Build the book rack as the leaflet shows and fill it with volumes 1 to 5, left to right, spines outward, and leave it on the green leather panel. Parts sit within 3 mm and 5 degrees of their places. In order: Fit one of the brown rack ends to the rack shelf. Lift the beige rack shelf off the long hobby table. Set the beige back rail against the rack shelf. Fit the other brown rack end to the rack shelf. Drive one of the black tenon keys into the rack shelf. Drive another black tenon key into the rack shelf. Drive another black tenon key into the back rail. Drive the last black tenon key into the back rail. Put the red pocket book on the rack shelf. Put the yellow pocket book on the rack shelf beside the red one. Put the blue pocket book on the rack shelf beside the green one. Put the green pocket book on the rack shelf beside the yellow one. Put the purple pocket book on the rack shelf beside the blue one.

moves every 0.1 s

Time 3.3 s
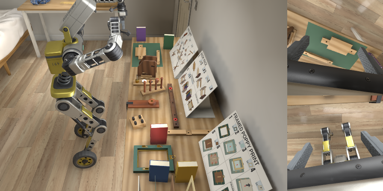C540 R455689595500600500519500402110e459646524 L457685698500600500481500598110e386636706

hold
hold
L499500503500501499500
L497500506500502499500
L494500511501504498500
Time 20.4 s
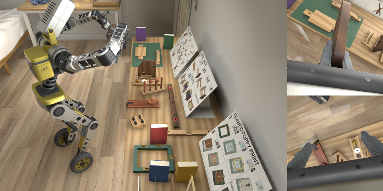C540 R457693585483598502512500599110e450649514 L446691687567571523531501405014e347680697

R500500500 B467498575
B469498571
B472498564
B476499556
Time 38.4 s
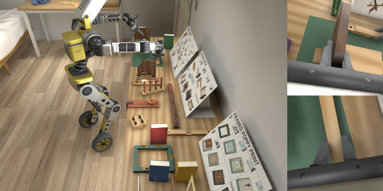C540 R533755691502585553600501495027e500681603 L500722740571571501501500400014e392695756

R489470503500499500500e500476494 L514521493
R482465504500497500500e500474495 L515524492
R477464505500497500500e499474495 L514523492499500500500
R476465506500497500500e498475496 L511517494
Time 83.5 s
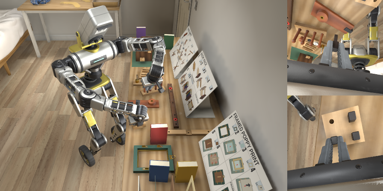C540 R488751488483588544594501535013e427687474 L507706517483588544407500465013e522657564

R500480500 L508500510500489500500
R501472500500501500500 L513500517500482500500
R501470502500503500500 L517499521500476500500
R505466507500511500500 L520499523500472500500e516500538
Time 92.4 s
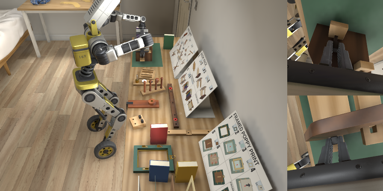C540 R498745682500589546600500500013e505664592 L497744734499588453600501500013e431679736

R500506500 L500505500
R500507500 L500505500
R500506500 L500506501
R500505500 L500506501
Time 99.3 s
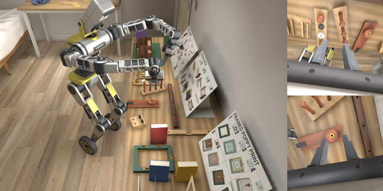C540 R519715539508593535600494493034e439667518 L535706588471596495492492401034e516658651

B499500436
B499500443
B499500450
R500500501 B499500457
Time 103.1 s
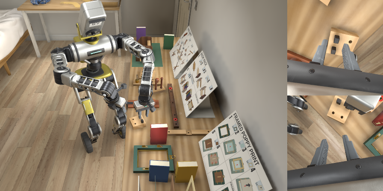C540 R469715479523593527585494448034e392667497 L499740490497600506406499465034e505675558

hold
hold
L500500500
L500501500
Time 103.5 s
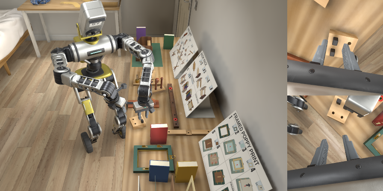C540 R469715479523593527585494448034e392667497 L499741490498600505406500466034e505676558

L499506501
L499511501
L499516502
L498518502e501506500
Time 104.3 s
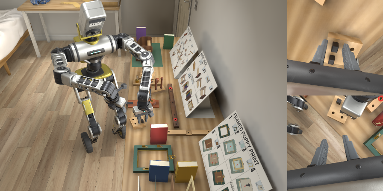C540 R469715479523593527585494448034e392667497 L498751491498600505406500465034e505679558

hold
L500500500500500500466
hold
hold
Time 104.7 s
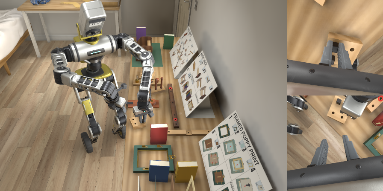C540 R469715479523593527585494448034e392667497 L498751491498600505406500465013e505680558

hold
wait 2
L500491500
L500481500
L500473500
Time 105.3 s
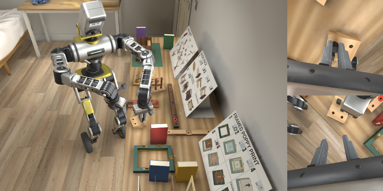C540 R469715479523593527585494448034e392667497 L498747491498600505406500465013e506678559

L499470500
L500465500
L500460500e500479503
L500454500e497475501
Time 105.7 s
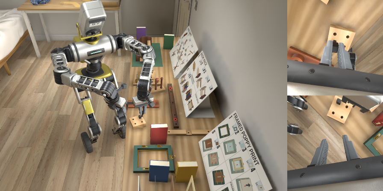C540 R469715479523593527585494448034e392667497 L498730491498600505406499465013e507670560

L500449500e495474502
L500447500e493475501
L500448500e490477500
L499450500e487479498
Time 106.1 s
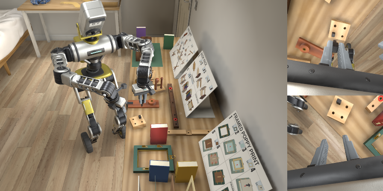C540 R469715479523593527585494448034e392667497 L498710491498600505406499465013e504660560

L500453500e485482497
L500463500e486486497
R500500500 L500475500
L500488500
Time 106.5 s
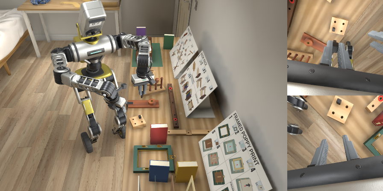C540 R469715479523593527585494448034e392667497 L498693491497600505406499465013e498653559

L500496500
hold
hold
B499500501
B494500508
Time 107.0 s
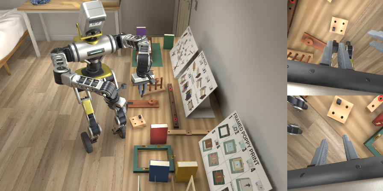C540 R469715479523593527585494448034e392667497 L498693491498600505406500465013e498653559

B484500520
L501500501 B472499535
L501499502 B461498549
R501499502 L501499502 B452497560
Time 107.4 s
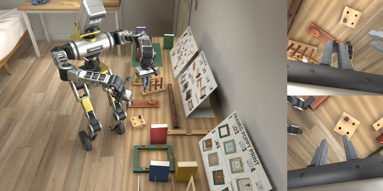C540 R476715498520593530591494458034e397667505 L504693513497600505411500454013e496653576

B446497568
L500499502 B442497573
B441496575
B443496573
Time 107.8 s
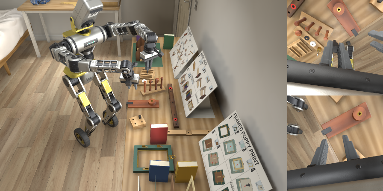C540 R483715531514593533597494476034e405667525 L508693551496600504421499438013e487653616

R500500500 B446496568
B452497561
R500500499 L500500499 B460498551
B471499538
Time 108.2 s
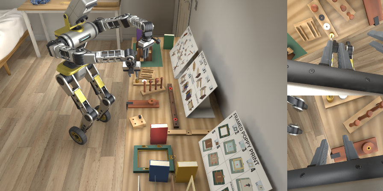C540 R483715566507594535600494495034e407667543 L503693590495600503435499424013e471653647

R500501498 L500501498 B482499523
R500501498 B494500510
R500501497 L500501497 B501500508
B504500517
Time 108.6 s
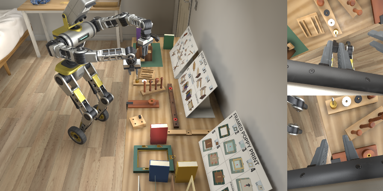C540 R484715571506593535600494499034e408667547 L503693596495600503438500422013e467653654

R500500501 L501501501 B505500530
B507500542
R501500502 B509501553
B510501562
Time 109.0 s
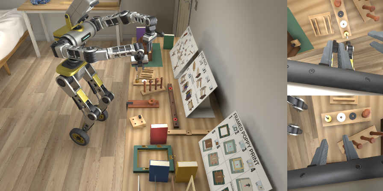C540 R496715586501593536599494512034e422667551 L511693613495600503449500414013e468653664

L500500501 B511501569
R500500501 B512501574
L500500501 B512501578
B512501579
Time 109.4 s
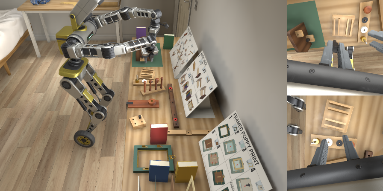C540 R511716614493593535594494534034e446667563 L520693644494600501469500405013e467653684

B513501578
B513501575
B512501571
B510500564
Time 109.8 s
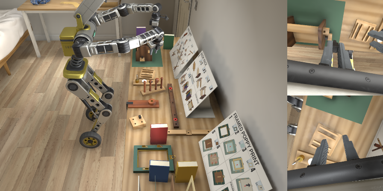C540 R519716644486593533584494554034e468667580 L521693675494600500491499400013e461653703

B509500556
L500499499500500500500 B507500546
R500500499 B506500535
L500500499 B504500523
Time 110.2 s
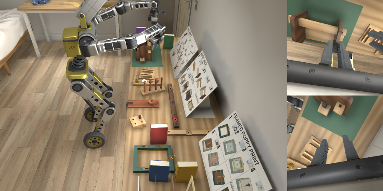C540 R521715662482593530577494564034e479667594 L519693693494600499503499400013e455653714

L500500498 B502500511
R501500498 L500500498
hold
hold
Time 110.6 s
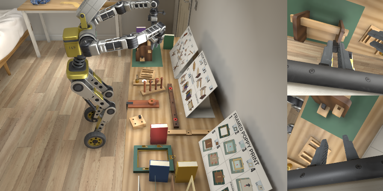C540 R521715663481593530576494565034e480667595 L519693694494600499504499400013e454653715

hold
R498500490
R496500478500501500500
R494500464499502500500
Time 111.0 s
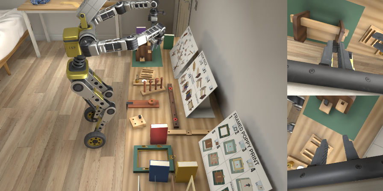C540 R520716656482594530577494564034e480667590 L519693694494600499504499400013e454653715

R492500454499503500500
R491500446499503500500e490495447
R490500441499503500500
R489500440498504500500
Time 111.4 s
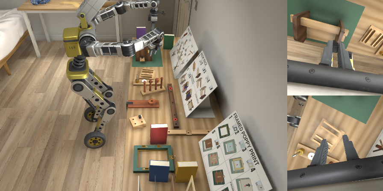C540 R516716633484594530580495560034e476666568 L519693694494600499504499400013e454653715

R490501440498504501500
R490500440498503501500e476501456
R490500440498503500500e474501459
R489500441498503500500e472502462
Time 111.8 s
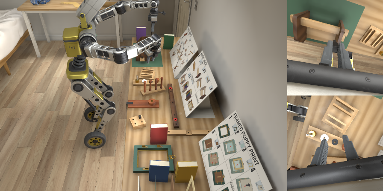C540 R512716611485595528582496557034e466667548 L519693694494600499504499400013e454653715

R490501441499503501500e470503465
R490501440499503501500
R490500440498503500500
R490500440498503500500
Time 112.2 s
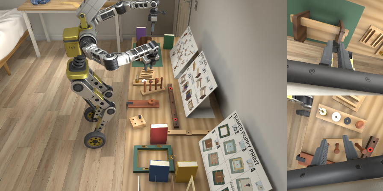C540 R507716582487595527585497552034e453669534 L519693694494600499504499400013e454653715

R490500441498504500500
R490501441498504500500
R490501440498503500500
R489501440499503501500
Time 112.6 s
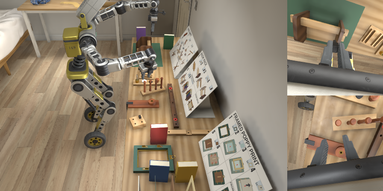C540 R503716557488596526588498548034e442673526 L519693694494600499504499400013e454653715

R489501440498503500500
R490504441498504500500
R490508442498504500500
R491514443498504500500
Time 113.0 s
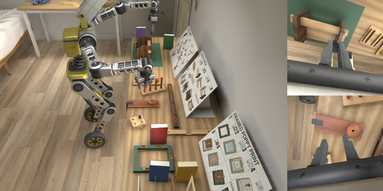C540 R499719532489596525590499543034e434676522 L519693694494600499504499400013e454653715

R491520444498503500500
R491528447498503500500
R492534452498504500500
R493536457498504500500
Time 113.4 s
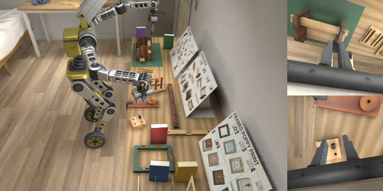C540 R495731510490597524593500538034e432677521 L519693694494600499504499400013e454653715

R494535463498503500500
R496528473e509500504 Le500500500
R497519482499501500500
R499508491499501499500
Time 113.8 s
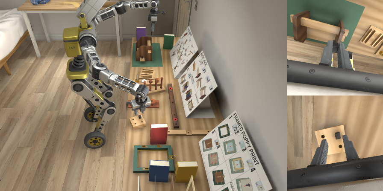C540 R493741500491597523593500536034e436678523 L519693694494600499504499400013e454653715

hold
hold
hold
R504504501
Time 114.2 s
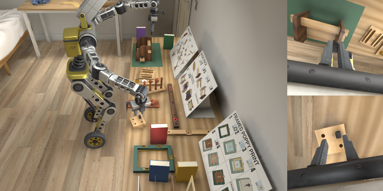C540 R493742499492597522594500535034e436678523 L519693694494600499504499400013e454653715

R508509501
R506514503
R502517503
R499517503
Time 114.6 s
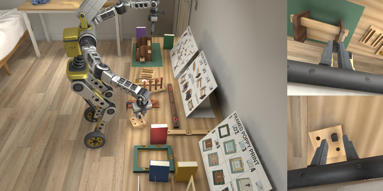C540 R495747500491597522594500535034e439680524 L519693694494600499504499400013e454653715

R499514502
hold
R500502500
hold
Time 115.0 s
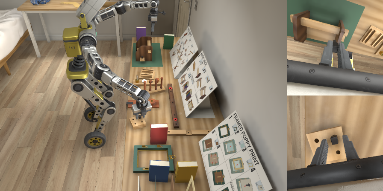C540 R495751500491597522594500535034e439680524 L519693694494600499504499400013e454653715

R500500500500501499466
hold
R500500500500500500500
hold
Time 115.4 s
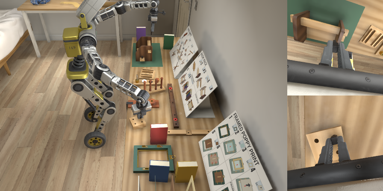C540 R495751500492597522594500534013e439680524 L519693694494600499504499400013e454653715

hold
hold
R500490500 L499500509500495500500
R500480500 L497500519500488500500
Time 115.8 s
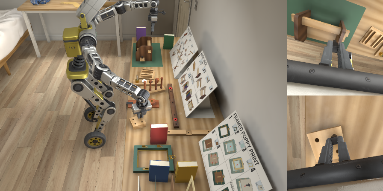C540 R495748500492597522594500535013e438680524 L519693696494600499509500400013e454653716

R500472502 L495500531500480500500
R500469504 L494499540500475500500
R501467513500501500500 L494500546500471500500
R503466524500502500500 L493501547500469500500e488498529
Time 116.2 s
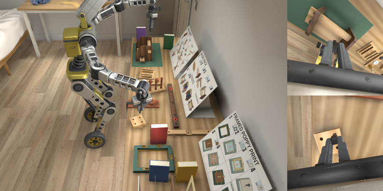C540 R495735504493597522594500534013e434678522 L516693714495600497546499411013e450653728

R504464533500502500500 L493504545500469501500e487499525
R504463537501503500500 L494507541500469500500e488502524
R504465541501503501500 L495514536500469500500e489506523
R505468544501503501500 L496520530500468500500e490508521
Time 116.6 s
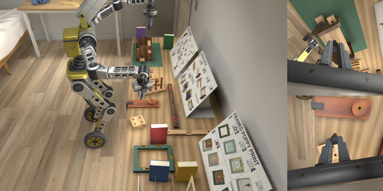C540 R497720521493597522595500530013e430676521 L514698730497600494581499441013e445654739

R506474548501503500500 L497527523500468501500e492510517
R506480551501503500500 L498531518500469501500e493511515
R506487552500503500500 L499535512500471500500
R506492554500503500500 L499536507500473500500
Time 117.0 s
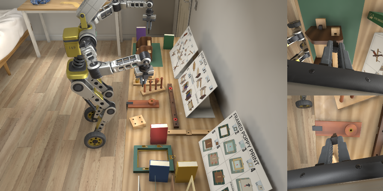C540 R500712542495597522597500526013e432675522 L513711737499600493598500482013e442659745

R506497555501503501500 L500531503501479500500
R506499555501503500500 L500522501500485500500
R506501554501503500500e518491509 L500511500500492500500
R506500555501503500500e520488511
